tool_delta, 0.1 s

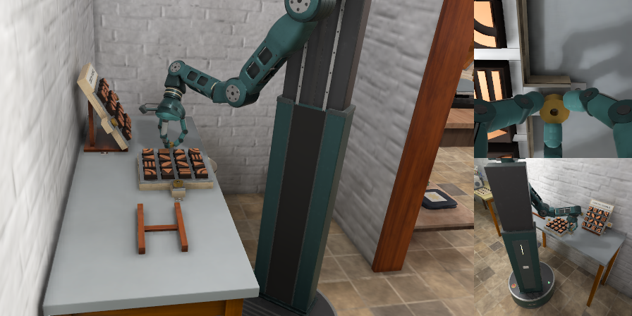R -179 586 1400, 0 100 0, 28 0 96, 23, tips 0 -19 152, 17 10 152, -17 10 152. Base. Camera 637, 4 41 91, 100 -9 0

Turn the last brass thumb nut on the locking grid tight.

R500500500500500542485t500511496i484491492m515491492 B500500500
